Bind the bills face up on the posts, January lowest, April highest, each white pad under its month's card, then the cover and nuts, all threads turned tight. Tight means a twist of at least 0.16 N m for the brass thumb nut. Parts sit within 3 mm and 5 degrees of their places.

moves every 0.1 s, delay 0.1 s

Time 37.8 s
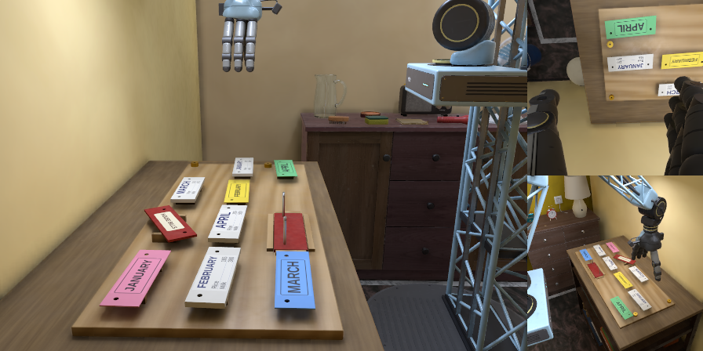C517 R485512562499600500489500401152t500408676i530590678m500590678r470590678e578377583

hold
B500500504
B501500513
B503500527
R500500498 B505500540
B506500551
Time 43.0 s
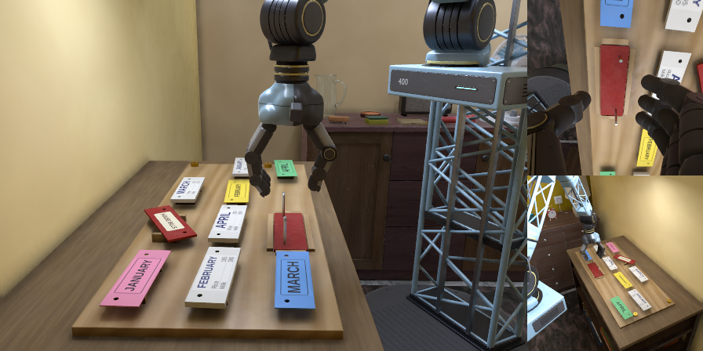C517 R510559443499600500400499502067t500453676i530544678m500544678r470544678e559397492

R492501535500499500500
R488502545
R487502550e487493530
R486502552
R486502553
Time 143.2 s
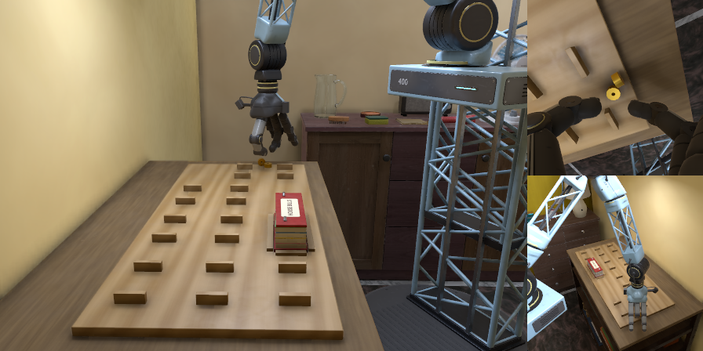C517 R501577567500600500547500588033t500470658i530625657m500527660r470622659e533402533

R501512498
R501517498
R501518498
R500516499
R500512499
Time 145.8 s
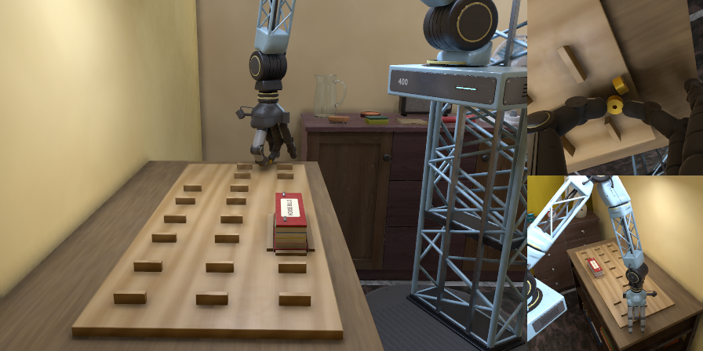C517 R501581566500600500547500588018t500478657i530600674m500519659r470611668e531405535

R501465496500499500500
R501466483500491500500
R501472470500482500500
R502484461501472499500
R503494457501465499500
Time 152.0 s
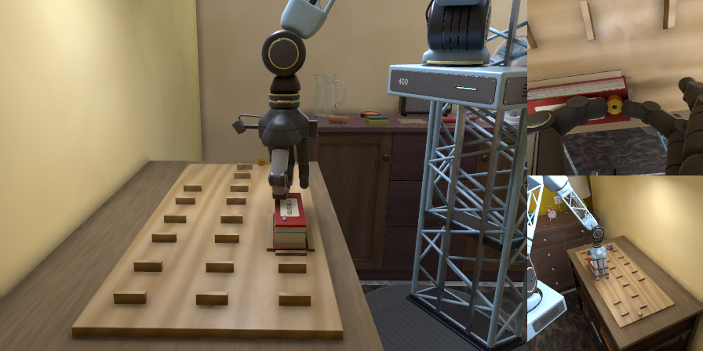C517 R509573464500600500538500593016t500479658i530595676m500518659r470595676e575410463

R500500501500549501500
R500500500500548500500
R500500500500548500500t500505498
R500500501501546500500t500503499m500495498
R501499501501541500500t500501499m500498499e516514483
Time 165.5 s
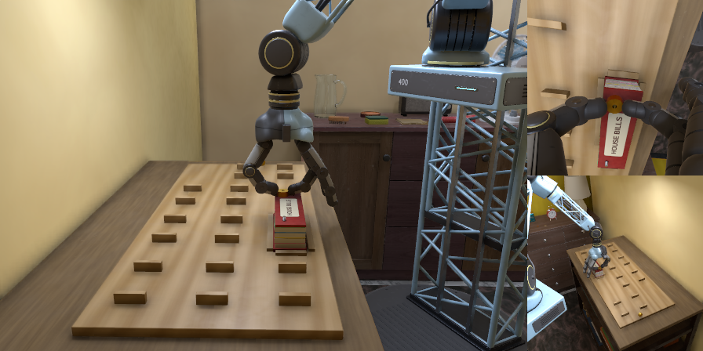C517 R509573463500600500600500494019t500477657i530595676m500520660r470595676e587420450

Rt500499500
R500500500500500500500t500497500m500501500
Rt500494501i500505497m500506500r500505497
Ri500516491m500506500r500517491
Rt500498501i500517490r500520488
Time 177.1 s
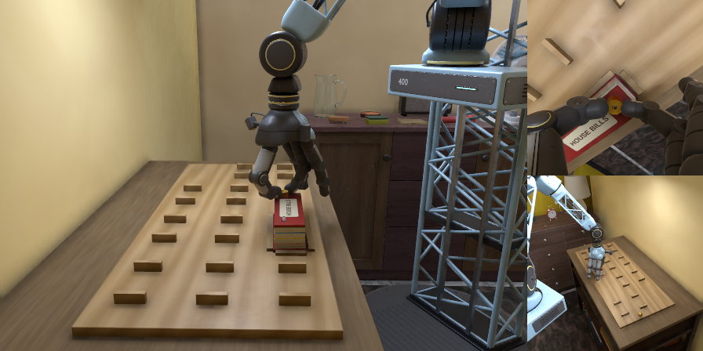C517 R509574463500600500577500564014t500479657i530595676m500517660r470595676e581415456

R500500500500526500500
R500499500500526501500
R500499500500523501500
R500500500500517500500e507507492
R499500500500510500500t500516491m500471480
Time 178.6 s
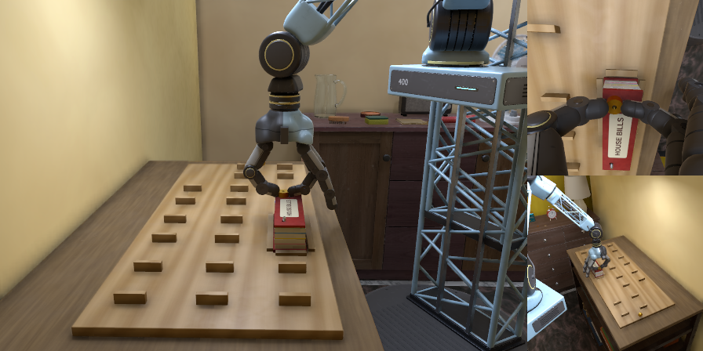C517 R509574463500600500600500497014t500479657i530595676m500517660r470595676e587421449

R499499500500502500500t500499500m500499500
Rm500501500
Rt500499500
R500500500500499500500m500500499
R500500500500490500500t500497499m500502499
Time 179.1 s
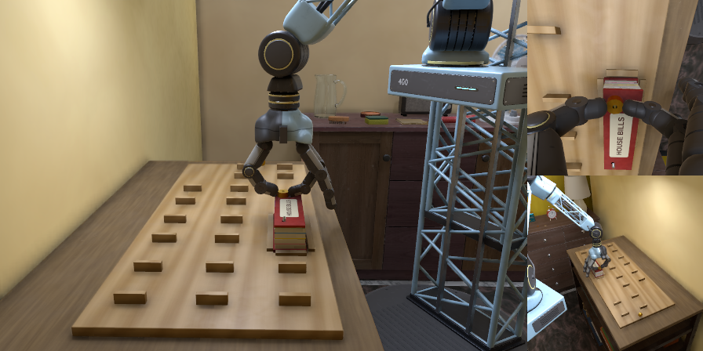C517 R509574463500600500600500496019t500478657i530595676m500520661r470595676e587421449

R501500500500478500500t500493500i500510495m500506499r500510495
R500500501500465500500t500492500i500519489m500507499r500517491e490490511
R500500501500457500500t500496501i500520488m500504500r500520488
R500500500500453499500t500500501i500518488r500516489
R500499500500453499500i500511492r500513490
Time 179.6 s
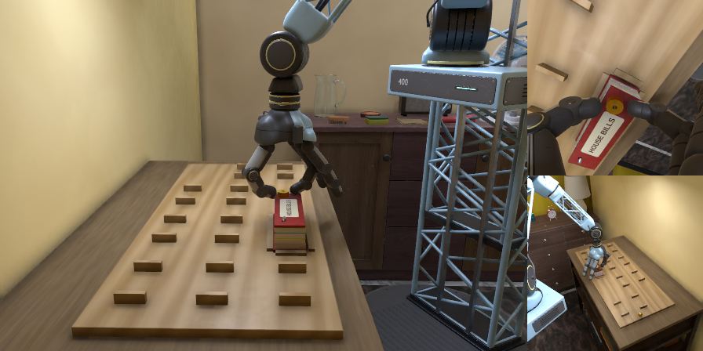C517 R509574463500600500583500556031t500471658i530617664m500526660r470615665e582416455

R499499501499453499500i500507494r500509493e485487517
R500499501499453499500i500504496
R500500500500453500500r500502498
R500499500500454500500
R500499501500461500500r500501499
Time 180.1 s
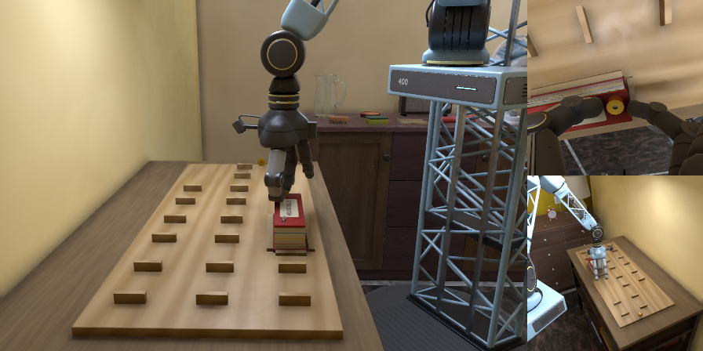C517 R509574463500600500512500599030t500472658i530624657m500526660r470622659e574409464

R499499501499470500500i500501500r500504497
R500500500499483499500
Rr500502498
R500500500500500500500
hold
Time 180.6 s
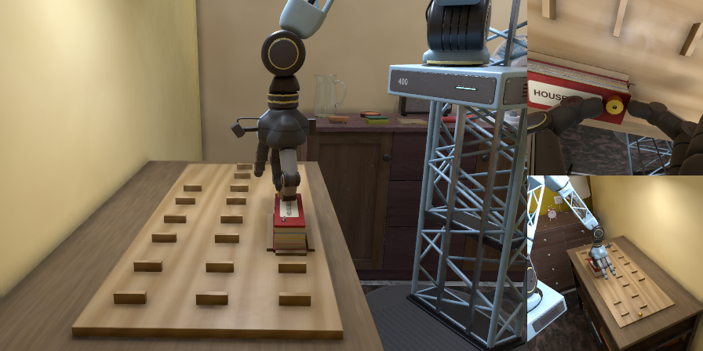C517 R509573463500600500483500599030t500472658i530625657m500526660r470625656e571407469

hold
R501500500500500500500
R502501500t500502500m500499500
Rt500505500m500495500
hold
Rt500504500m500495500
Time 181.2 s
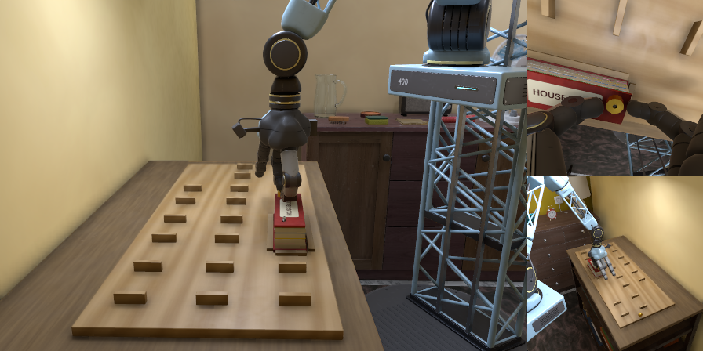C517 R509574463500600500483500599025t500475658i530625657m500523660r470625657e571407468

Rt500503500m500495500
Rt500498500m500495500
Rt500499500m500499500
Rt500506496i500498502m500490494r500496503
Rt500513493i500494505m500480488r500493506
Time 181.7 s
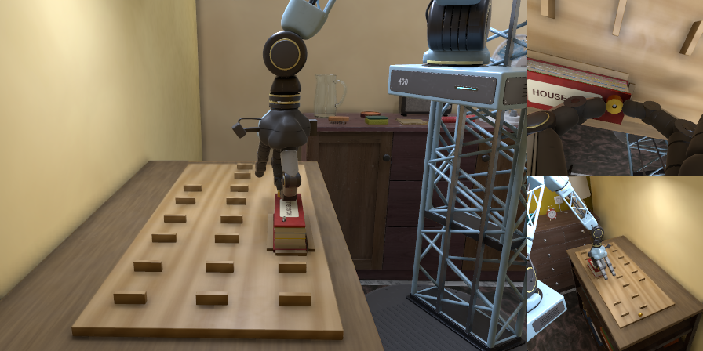C517 R509574463500600500483500599018t500477658i530625657m500518660r470624658e571407469

Rt500517490i500492507m500473483r500493506
R500499500500503500500i500492506m500475484r500492506
R500499500500519500500t500517491i500492506m500473483r500492506
R500499500500533500500i500492506r500492506
R500499500500526500500i500492505r500492505
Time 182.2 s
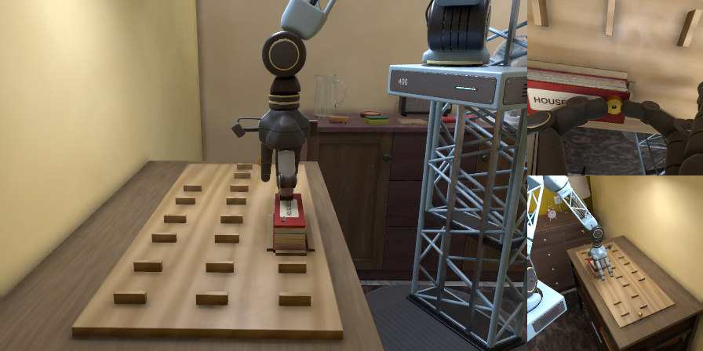C517 R509574463500600500507500600014t500479657i530613667m500517659r470612667e573409466

R500500500500511500500i500492505r500492505
Ri500494504r500492505
Ri500493504r500492505
R499500500500504500500
R499500500500520500500i500498501
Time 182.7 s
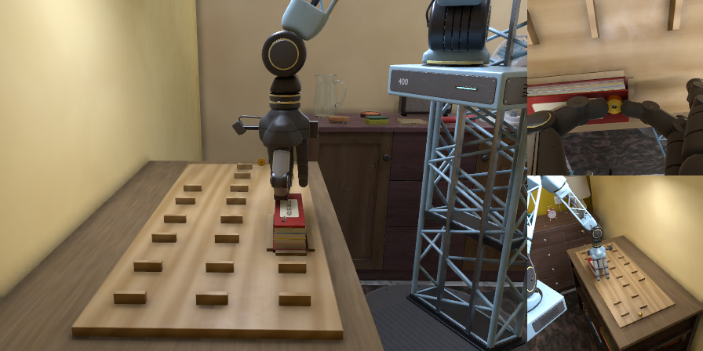C517 R509574463500600500518500598014t500479657i530601674m500517659r470600674e574409465

R499500500501535500500i500498501
R500500500501528500500
hold
hold
hold
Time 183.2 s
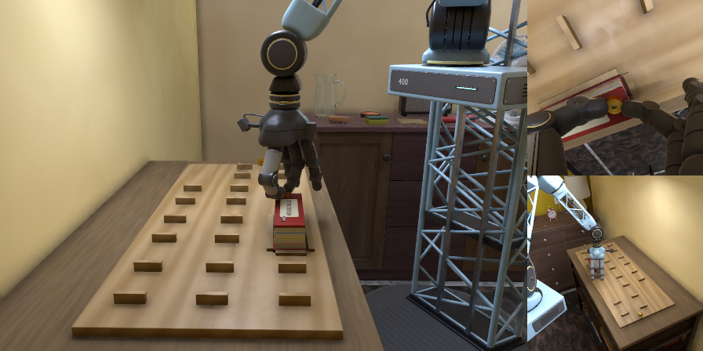C517 R509574463500600500549500587015t500479657i530600675m500517660r470599675e578412460

Rt500509496m500485492
Rt500499500m500499500
R499500500500500500500m500500501
Rt500499500m500501500
R500501500500500500500t500499500
R500501500500499500500t500498500m500500499
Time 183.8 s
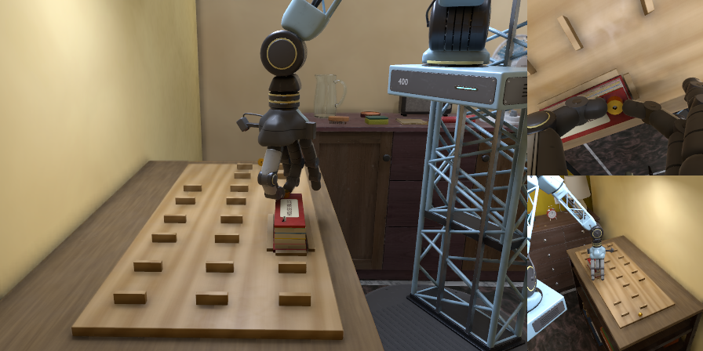C517 R509574463500600500548500588018t500478657i530600675m500520660r470599675e577412460

Rt500494500i500502499m500504499r500502499
Rt500491500i500513492m500509499r500513492
Rt500494501i500519488r500519488
Ri500518487m500504501r500518487
R500499500t500500501
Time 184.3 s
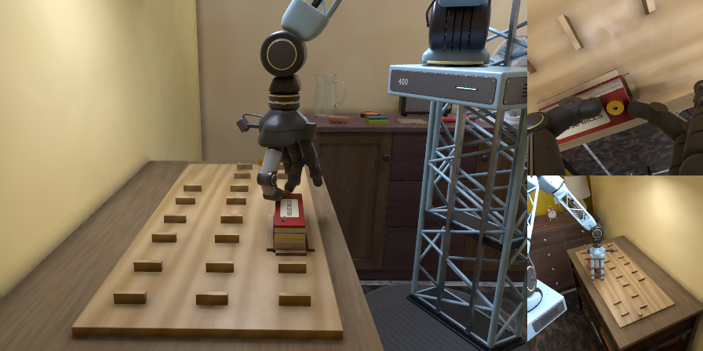C517 R509574463500600500547500588034t500470658i530618663m500528659r470617664e577412460

R500494500i500505496r500505496
R500487502m500499500
R499478511500499500500
R498474523500498500500i500505496r500505496
R495481538500495500500i500504496r500504496
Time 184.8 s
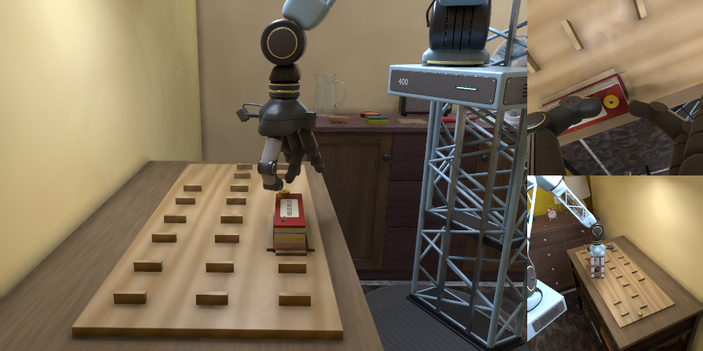C517 R509566467500600500546500589033t500471658i530622660m500527660r470622660e580406465

R494492551500492500500
R493499557500491499500e475488529
R493500558500490499500e474490530
R493500557500490500500e473491531
R493500557500491500500
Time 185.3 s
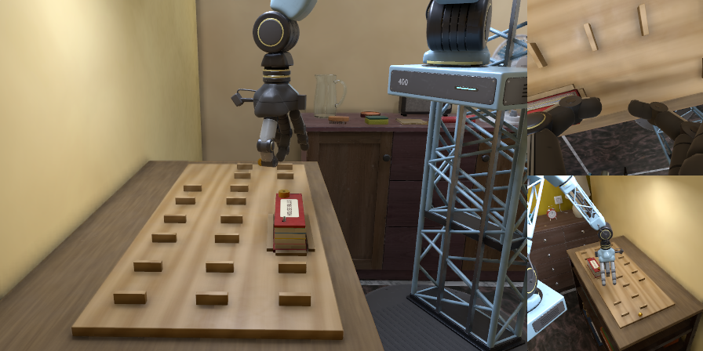C517 R505564496500600500531500595033t500471658i530624657m500527660r470624657e567399481

R493500558500491500500
R493500558501491500500
R493499557501490500500
R494500557500490500500
R493500558500491500500
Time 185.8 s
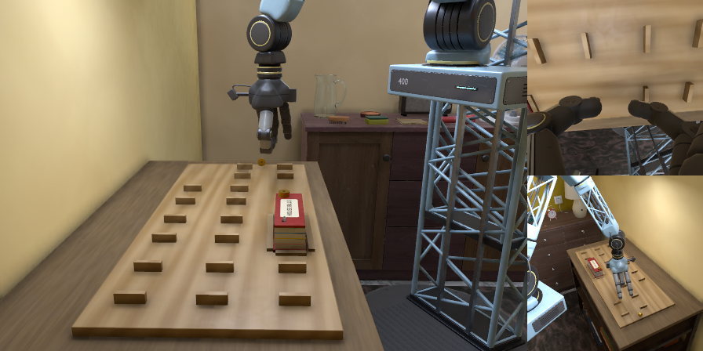C517 R502564526500600500513500599033t500471658i530625657m500527660r470624657e554395501

R493500558500491500500
R493499557500491500500
R493500556500491500500
R493504557501491500500
R494510554501491500500
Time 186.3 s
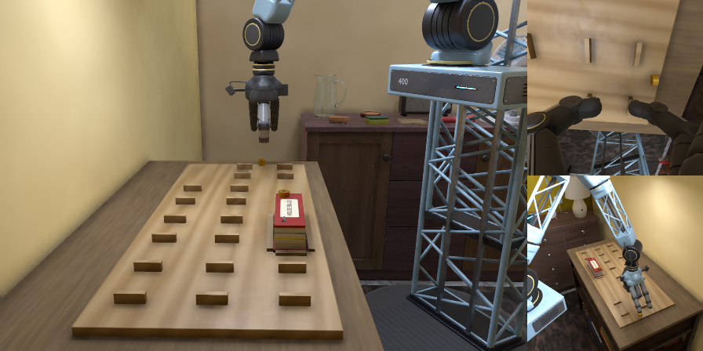C517 R498564556500600500496500600033t500471658i530625657m500527660r470624657e544395522

R496521540500493500500
R497530525500495500500
R499529510
R499519502
R500508499
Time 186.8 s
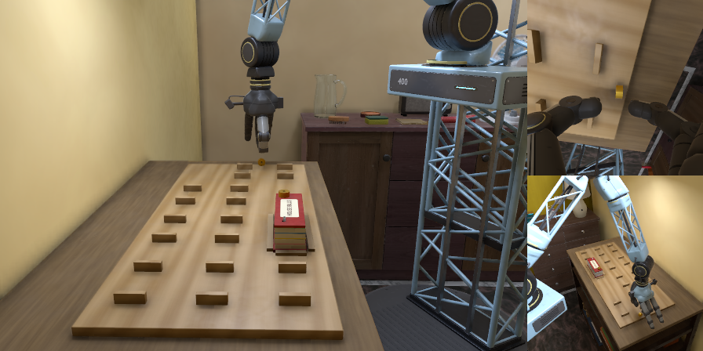C517 R496576569500600500488500599033t500471658i530625657m500527660r470625657e532403535

hold
hold
hold
hold
R501505499
R502510499
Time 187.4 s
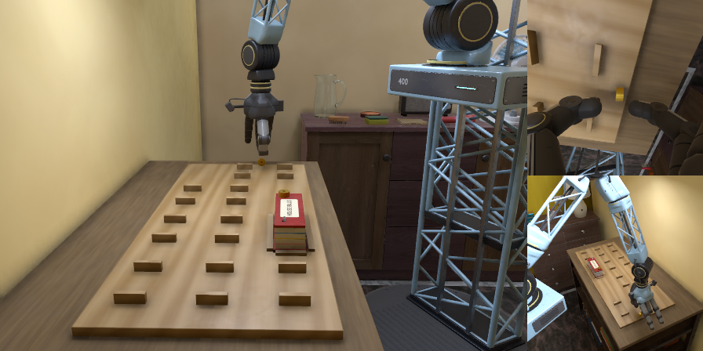C517 R497578568500600500489500599033t500471658i530625657m500527660r470625657e532404536

R502513500e492509502
R501511500e493508502
R500508497
R500504495
R501500494
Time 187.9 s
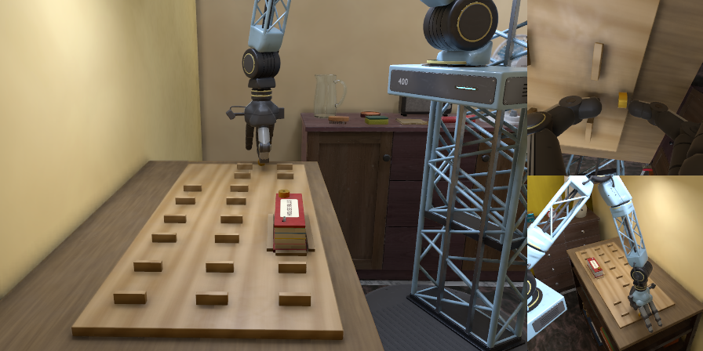C517 R497583567500600500489500599033t500471658i530625657m500527660r470625657e529407536

R501498494
R501498495
R500499495
R500499495
R501498495
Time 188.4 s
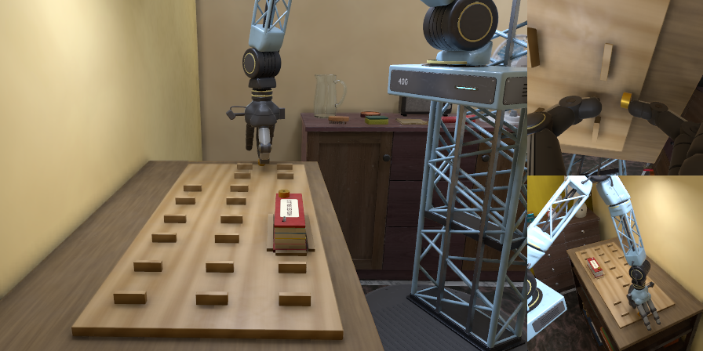C517 R497582564500600500489500599033t500471658i530625657m500527660r470625657e530406534

R501497497
R500496500
R499494504
R499493506
hold
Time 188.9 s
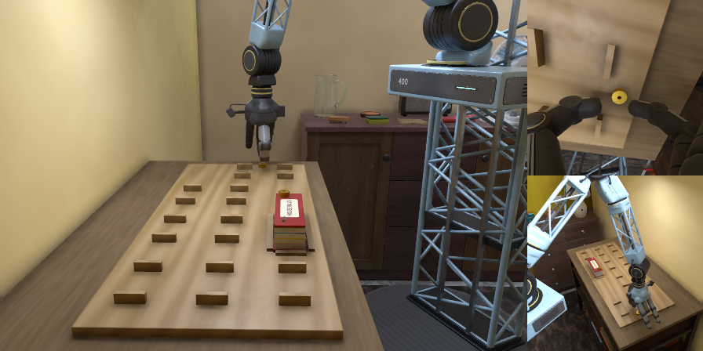C517 R497579565500600500489500599033t500471658i530625657m500527660r470625657e531405534

hold
hold
R500500501500501500500
R500501501500503500500
R500504501500507500500
R500506501500509500500
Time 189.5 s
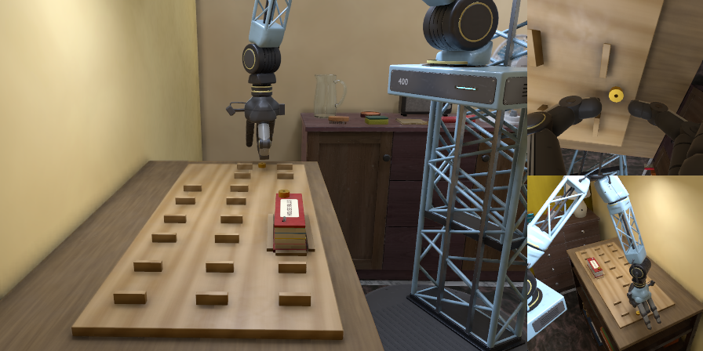C517 R497579566500600500492500600033t500471658i530625657m500527660r470625657e531405534

R500508501500509500500
R501509501500508500500
R501512500
R500513500
R500511500
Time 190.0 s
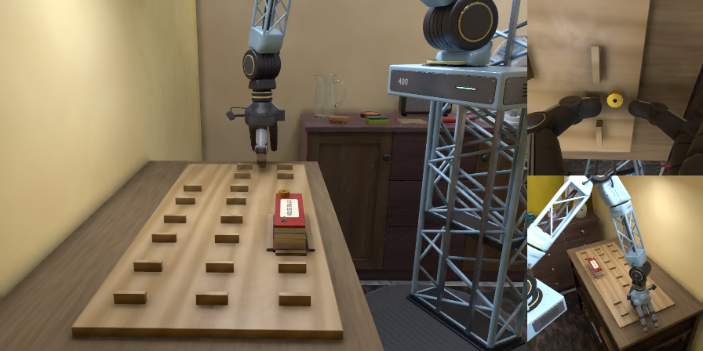C517 R497585566500600500504500600033t500471658i530625657m500527660r470625657e527409535

R500508500
hold
Rt500501500m500499500
Rt500505500m500495500
Rt500508500m500492501
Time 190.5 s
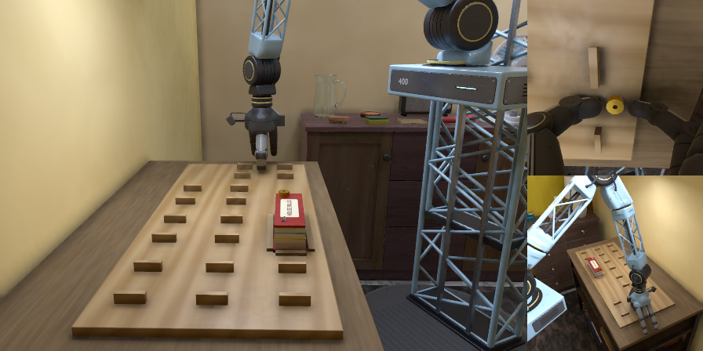C517 R497587566500600500504500600032t500471658i530625657m500526659r470625657e526410536

Rt500499500m500500501
Rt500501499i500497503m500498499r500497503
Rt500502499i500493506m500497498r500493506
Ri500493506m500497499r500493506
Ri500492506r500492506
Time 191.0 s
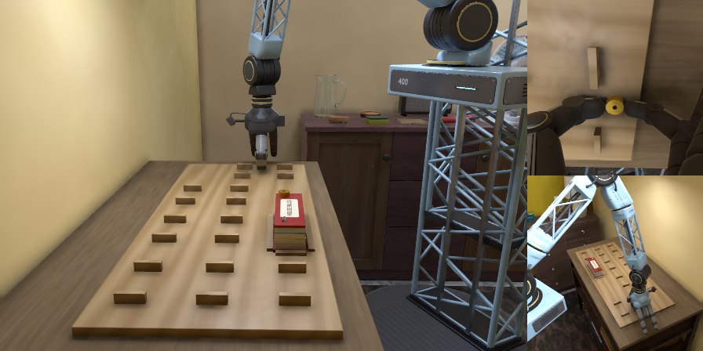C517 R497587566500600500504500600021t500475657i530620661m500520658r470620661e526410536

Rt500502500i500492506m500498500r500492506
Rt500502500i500492506m500498500r500492506
Ri500492505r500492505
R500500500t500503500i500492505m500497500r500492505
R500496500i500494504
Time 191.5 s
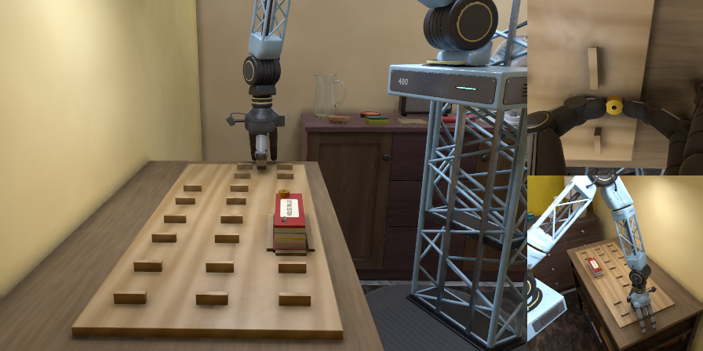C517 R497587566500600500504500600019t500477657i530608669m500519658r470608670e526410536

R500490500i500494503m500497499r500494503
R501484500t500503500i500496502m500496499
R500479500r500496502
R500471499t500503499i500498501
R500463497500499500500m500495498
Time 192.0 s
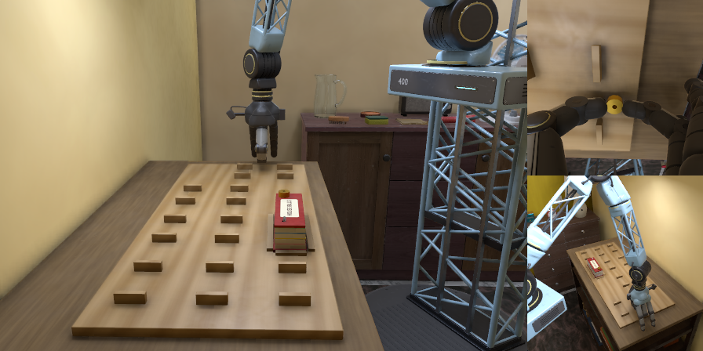C517 R497580566500600500504500600017t500478658i530601673m500519660r470601673e532404532

R502464486500491500500
R503473474501480499500
R503485467501470499500
R503494465500463500500
R503498466499461500500
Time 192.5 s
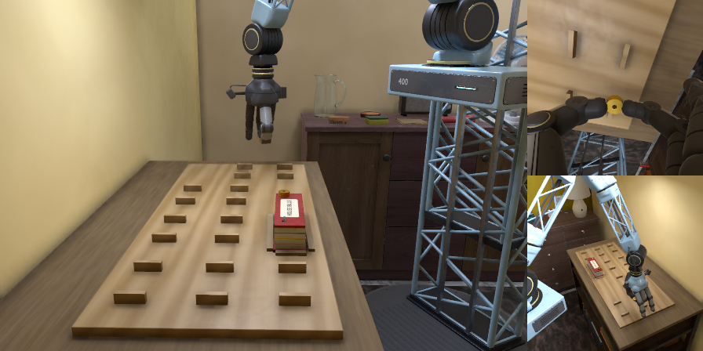C517 R498566555500600500472500596017t500478658i530600674m500519660r470600674e544394525

R503500466499461499500
R503500465500461499500
R503500466500461500500
R504500466499461500500
R504500466499461500500
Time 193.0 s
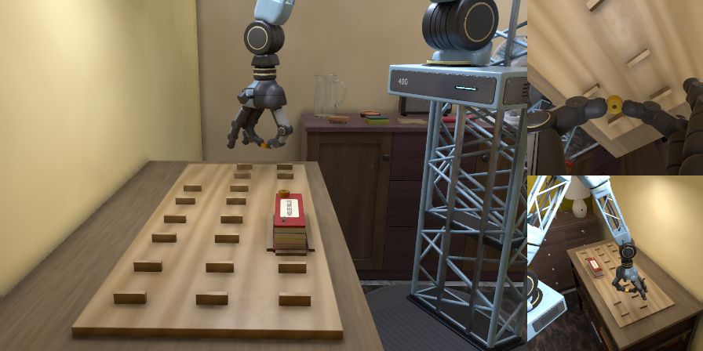C517 R500566537500600501415500553017t500478658i530600674m500519660r470600674e547392523

R503500466499461500500
R503500466499461500500
R503500466499461499500
R503500466500461499500
R503500466500461500500
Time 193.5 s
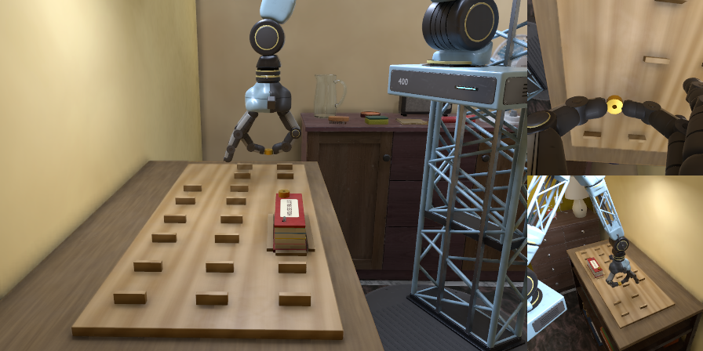C517 R502566519500600500401500483017t500478658i530600674m500519660r470600674e549392521

R503499465499461500500
R503499466499461500500
R503500466499461500500
R504501465499461500500e500503492
R504500466499461500500e499503492
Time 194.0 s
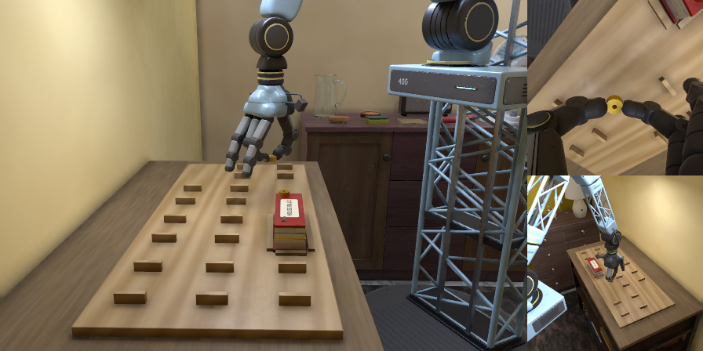C517 R503566500500600500437500422017t500478658i530600674m500519660r470600674e549392518

R503500466500461500500e498504494
R503500466500461500500
R503500466499461500500
R503499466499461500500
R503500466499461500500
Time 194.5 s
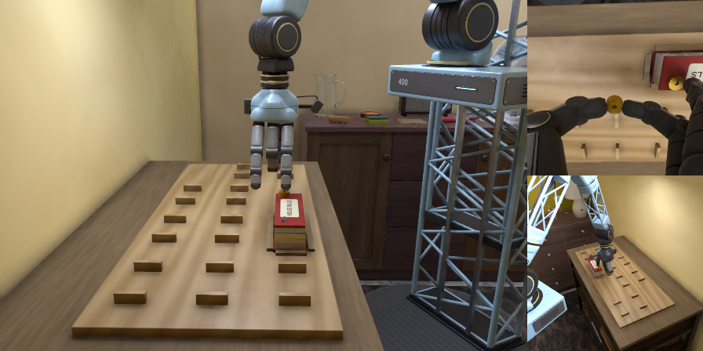C517 R505566482500600500505500400017t500478658i530600674m500519660r470600674e547395515

R503500466500461500500
R503500466500462500500
R503500466499461500500
R503500466499461499500
R503500466499461500500
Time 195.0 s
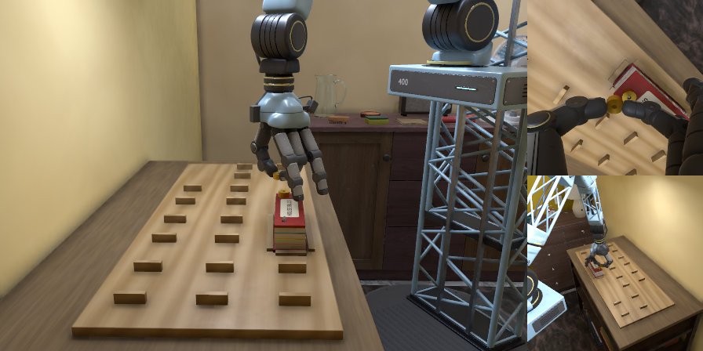C517 R507566464500600500570500428017t500478658i530600674m500519660r470600674e542400514

R503500465499461500500
R504500465500461500500
R503500466500461500500
R504500466499461500500
R503500466499461500500
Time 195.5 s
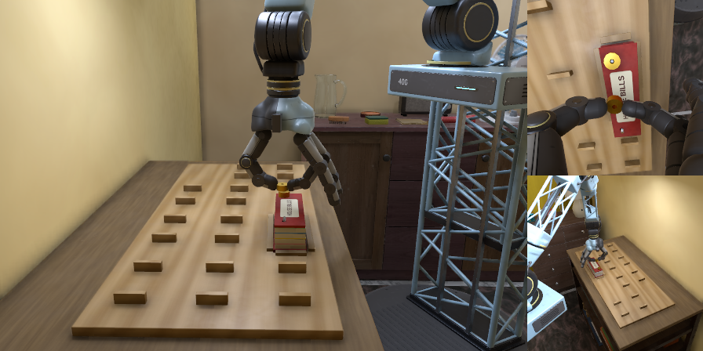C517 R508566446500600500600500493017t500478658i530600674m500519660r470600674e535407512

R502500466499462500500
R503501469499465500500
R503500473499469500500
R502499481500478500500
R501500488500487500500
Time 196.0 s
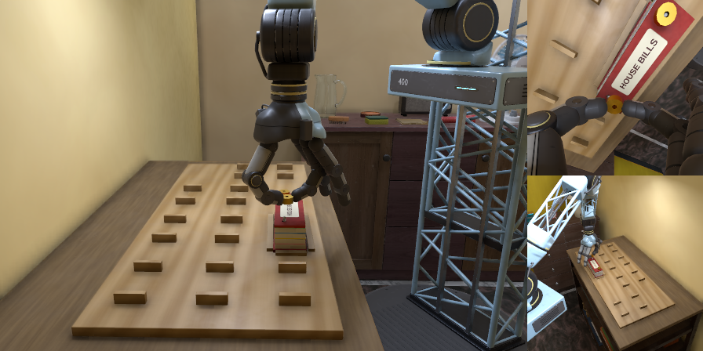C517 R510566430500600500585500553017t500478658i530600674m500519660r470600674e529416510

R501500495499494500500
hold
hold
R500500500500500500500
R500501500
